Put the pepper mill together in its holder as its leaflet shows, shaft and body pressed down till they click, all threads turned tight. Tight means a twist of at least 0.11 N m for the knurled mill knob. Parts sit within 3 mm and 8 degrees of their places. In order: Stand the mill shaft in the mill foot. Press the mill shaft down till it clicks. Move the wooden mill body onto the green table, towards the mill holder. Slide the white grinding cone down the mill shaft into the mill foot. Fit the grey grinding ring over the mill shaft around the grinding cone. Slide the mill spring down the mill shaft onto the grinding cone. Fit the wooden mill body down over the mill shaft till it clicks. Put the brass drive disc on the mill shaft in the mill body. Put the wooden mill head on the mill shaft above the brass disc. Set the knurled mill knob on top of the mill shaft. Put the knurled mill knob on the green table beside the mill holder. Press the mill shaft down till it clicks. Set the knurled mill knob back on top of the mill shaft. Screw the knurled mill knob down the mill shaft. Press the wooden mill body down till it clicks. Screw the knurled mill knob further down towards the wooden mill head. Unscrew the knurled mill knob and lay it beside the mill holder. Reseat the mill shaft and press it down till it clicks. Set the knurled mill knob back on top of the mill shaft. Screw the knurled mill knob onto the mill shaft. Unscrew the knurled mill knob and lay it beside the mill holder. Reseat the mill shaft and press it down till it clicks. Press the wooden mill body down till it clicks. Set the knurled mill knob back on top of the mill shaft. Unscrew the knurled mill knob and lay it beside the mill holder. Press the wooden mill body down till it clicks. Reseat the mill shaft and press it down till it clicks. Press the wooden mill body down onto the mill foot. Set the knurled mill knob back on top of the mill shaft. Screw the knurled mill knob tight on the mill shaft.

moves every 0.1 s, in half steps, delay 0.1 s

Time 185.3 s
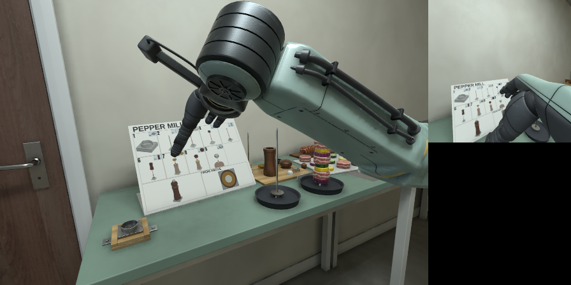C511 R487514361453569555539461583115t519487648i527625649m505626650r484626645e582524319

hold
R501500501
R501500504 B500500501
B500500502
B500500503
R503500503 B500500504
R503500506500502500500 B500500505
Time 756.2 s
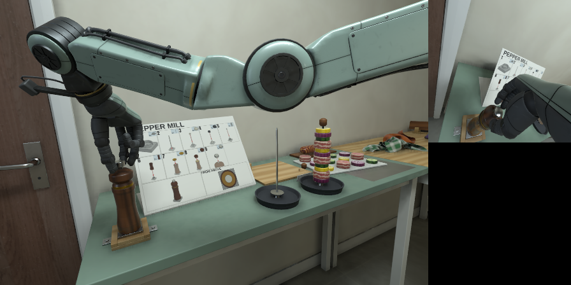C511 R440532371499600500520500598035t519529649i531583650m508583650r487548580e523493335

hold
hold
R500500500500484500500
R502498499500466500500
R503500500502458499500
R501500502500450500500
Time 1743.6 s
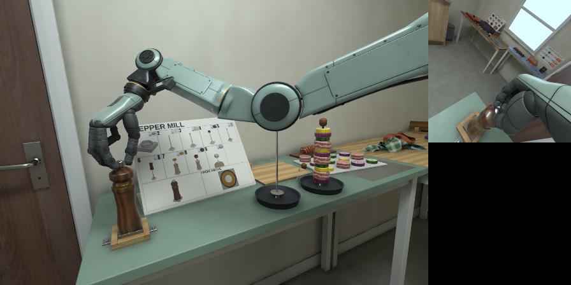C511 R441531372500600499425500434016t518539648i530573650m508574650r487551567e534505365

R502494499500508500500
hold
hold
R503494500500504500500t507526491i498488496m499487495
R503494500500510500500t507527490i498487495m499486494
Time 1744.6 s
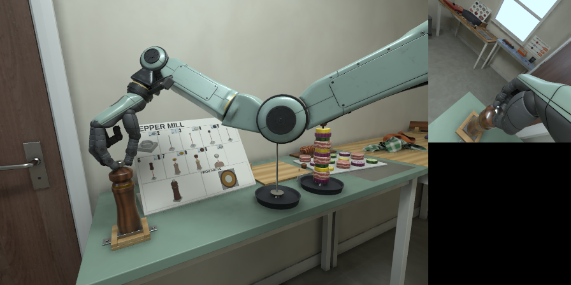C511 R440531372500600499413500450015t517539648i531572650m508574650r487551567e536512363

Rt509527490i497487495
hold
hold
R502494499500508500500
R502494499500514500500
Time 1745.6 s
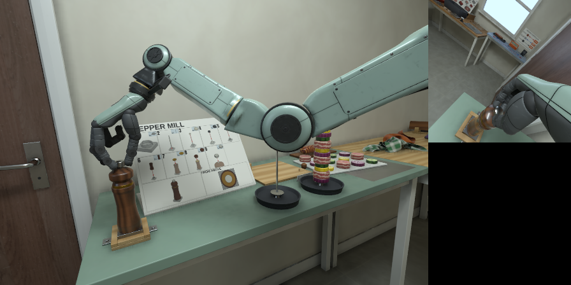C511 R441531372500600499408499462015t518539648i531572650m508574650r487551567e538515361

hold
hold
Rt510532487i497484494m499483493
R502494499502504499500t510533486m499483492
R502494499500508500500i496483493
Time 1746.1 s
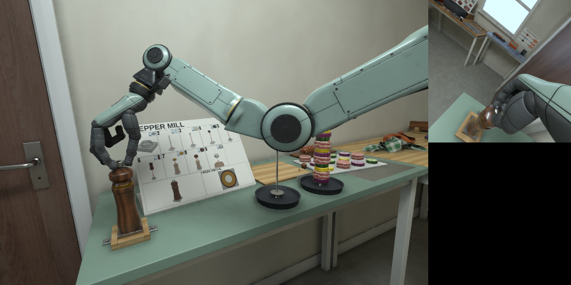C511 R441531372500600500407500463014t519540648i532572650m508574650r487551567e538515361

R502494499500510500500
R503492500500514500500
R502492499500518500500
R502492499500520500500
R502492499501518502500
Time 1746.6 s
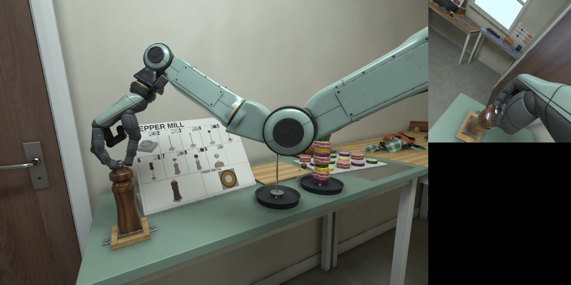C511 R441531372500600499404500473014t519540648i531572650m509574650r487551567e538517359

hold
R503492500500504500500
hold
Rt512533486
hold
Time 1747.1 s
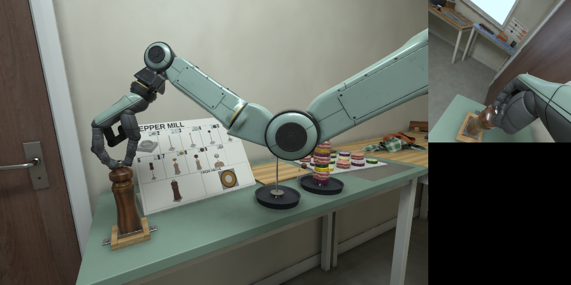C511 R441531372500600500402500480014t518540648i530572649m509574650r487551567e539519358

hold
hold
hold
hold
R502494499500498500500t510529488i498486494m498486493
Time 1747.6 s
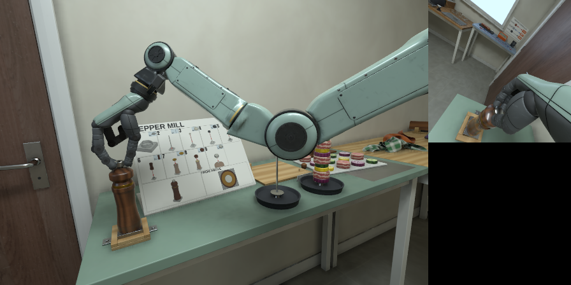C511 R441531372500600500402500480014t520540648i531573650m509573650r487551567e539519358

R502494499500492500500t509525490i498487495m499487494
R503494500500490500500t509522492i498488496m499489495
R503494500500492500500t507520493i497489496m500490496
Rt506519493m500491496
R502496499t505518494m500492497
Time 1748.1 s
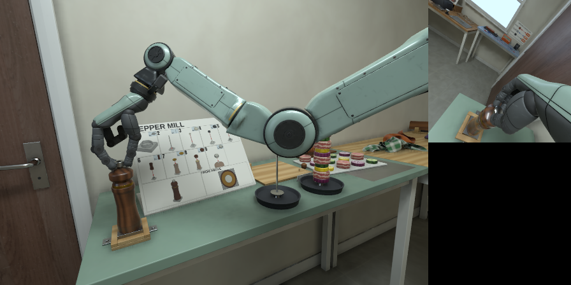C511 R441531372500600500404500473015t523540648i531574650m508573649r487551567e538517359

Rt504517495i498489497
R502496499t504517495m499493497
Rt504517495
R502496499i498490497
Rt503516495
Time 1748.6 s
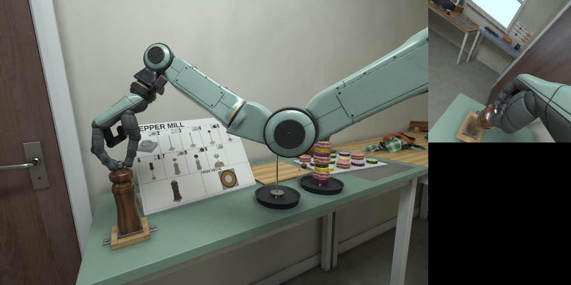C511 R441532372500600500404500473015t523539649i531574650m507572649r487551567e539518359

Rm500494498
hold
hold
hold
R501496502t502515496i499490497m501495498
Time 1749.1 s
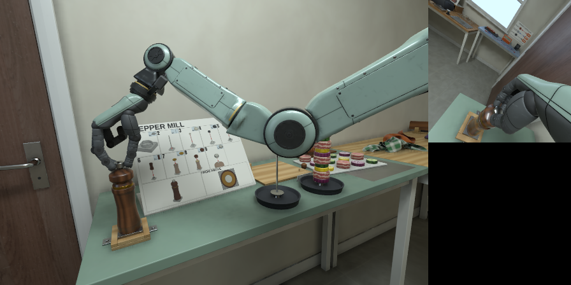C511 R441532372500600500404500473015t523539649i530574650m507572650r487551567e539518359

Rt501514496i499491497
Rm500496498
Rt501513496
hold
Rt500513496i498492497
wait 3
Rt500511496i499493498m501497498
Rt500510497m501497499
hold
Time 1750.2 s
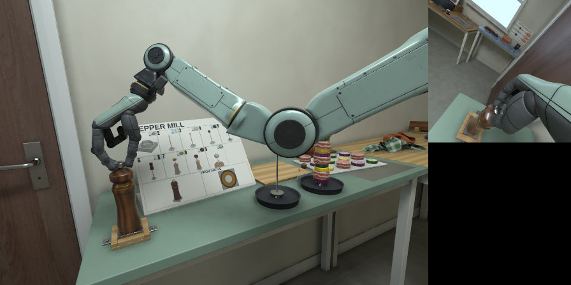C511 R441532372500600500404500474016t521538649i531574650m508573650r487551567e539518359

Rt500510497i499494498m500497499
hold
Rt499509498
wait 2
Rt499508498i499495499m500498499
Rt499507498i499496499
Rm500499499r500500501
Rt499506498
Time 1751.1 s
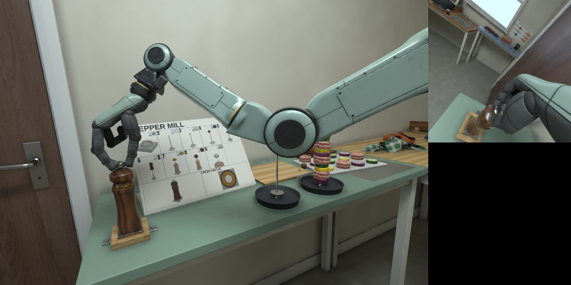C511 R441532372500600500404500474017t521538649i531575650m508573650r487551567e539518359

hold
Rr500500501
Rt499505499i500496499r500499502
hold
Ri500497499m500499500
Rt499505499r500500501
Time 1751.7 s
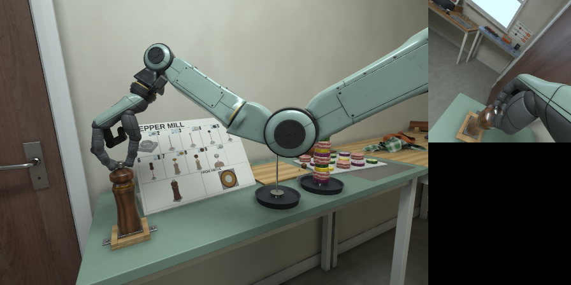C511 R441532372500600500404500474018t520537649i531574650m508574650r487550571e539518359

Rt499504499r500500502
Rr500499502
Rr500499502
Ri499498500r500499502
Rt499503499
Rr500500502
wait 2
Rr500500501
Rt500503499i500499499
Rr500500501
Rm500499499
Rr500500501
hold
Rt500502500r500499501
hold
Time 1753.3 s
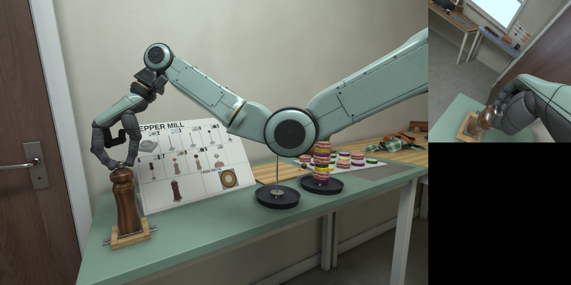C511 R441531372500600500404500474019t520536649i531575650m508574650r487549577e538518359

Ri500499500r500500501
Rt500501500m500499500r500501500
Rt500500499i500501500m500501500
Rt500499500r500500499
Ri500502500m500502500
Rt500499500
Rt500497500i500503500m500503500
Rt500494500i500506500m500507500r500500502
Rt500492500i500509500m500509500r500500503
Ri500507500
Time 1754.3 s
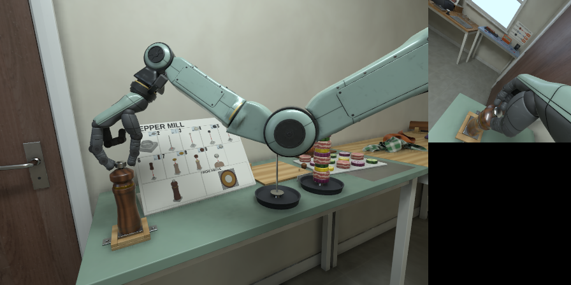C511 R441531372500600500404500474030t519531649i531580650m508580650r487549577e538517359

hold
Rr500499501
hold
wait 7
R500486500t500497500i500503500m500503500
R501470502t500494500i500506500m500506500
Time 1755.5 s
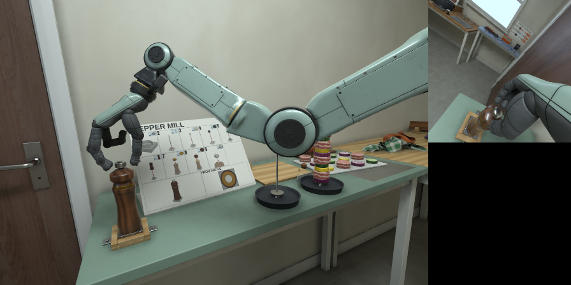C511 R441531372500600500404500474040t519527649i531586650m508586650r487548580e538517359

R501460502t500491500i500509500m500509500
R503458500496504501500t500492500i500507500m500507500
R503448500490512503500
R503434503487520506500m500502500
R507422505482524507500
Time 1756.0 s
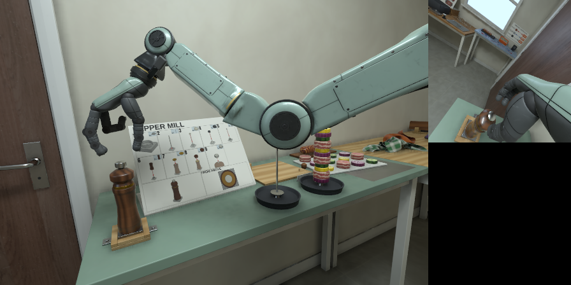C511 R441520372498600496402498478059t519517649i531595650m508595650r487548580e537513361

R508416503480526507500
R508414503478528508500
R510416505478530508500
R511432504477528507500
R515446503477528507500
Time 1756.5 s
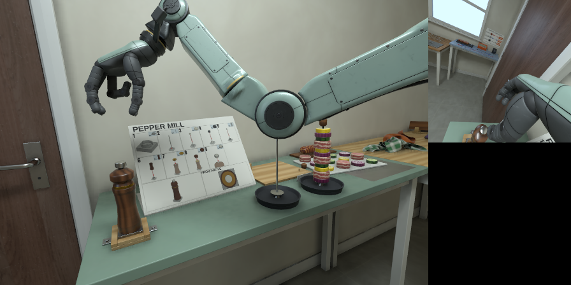C511 R443497372487597479401488506060t519516649i531595650m508596650r487548580e535508364

R521464503478528508500
R524480503480528507500
R527496503480530507500
R529506504478530508500
R533518501478528508500
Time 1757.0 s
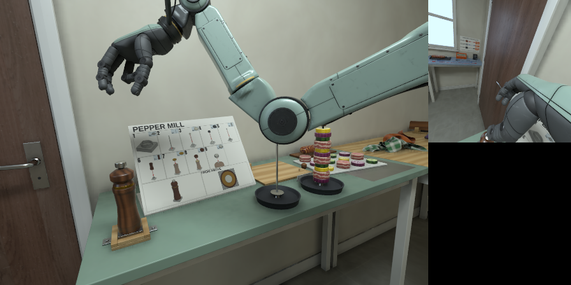C511 R448488373472589465408485536060t519516649i531595650m508596650r487548580e539514366

R535526501480528507500
R537534503480528507500
R538540502480528507500
R540548500480528507500
R540554500480528507500
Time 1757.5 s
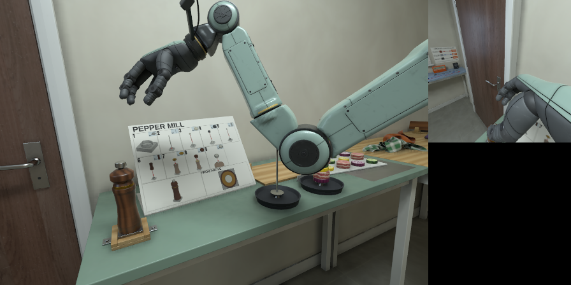C511 R458497373452577458425489565060t519516649i531595650m508596650r487548580e552534361

R540558500481528506500
R537556500483524504500
R531548500485520505500
R527540501487516503500
R518530500491512502500
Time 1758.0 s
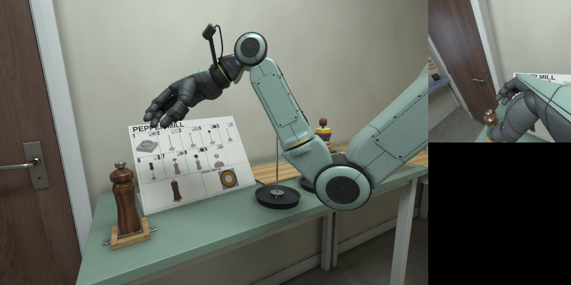C511 R468510373438566459443497582060t519516649i531595650m508596650r487548580e567549353

R511520501494508502500
R504510499
hold
hold
R500500500
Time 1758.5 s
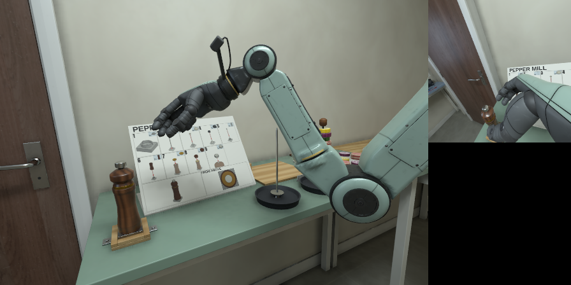C511 R470514373435564459447500585060t519516649i531595650m508596650r487548580e571552352

hold
hold
hold
hold
hold
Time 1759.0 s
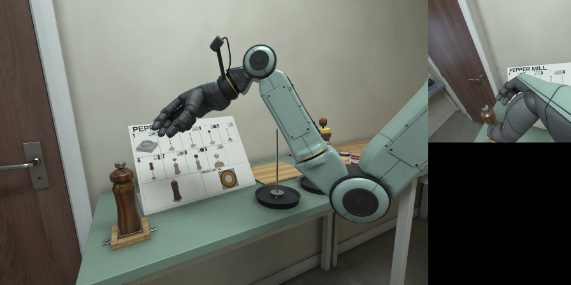C511 R470514373435564459447500585060t519516649i531595650m508596650r487548580e571552352

hold
hold
hold
hold
hold
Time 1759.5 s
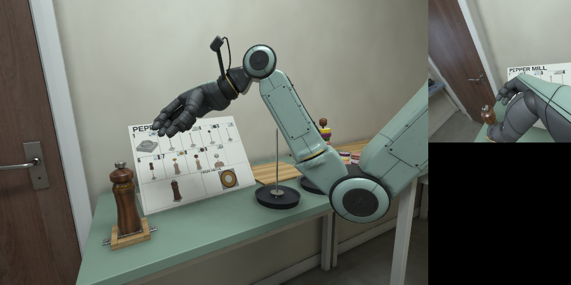C511 R470514373435564459447500585060t519516649i531595650m508596650r487548580e571552352

done
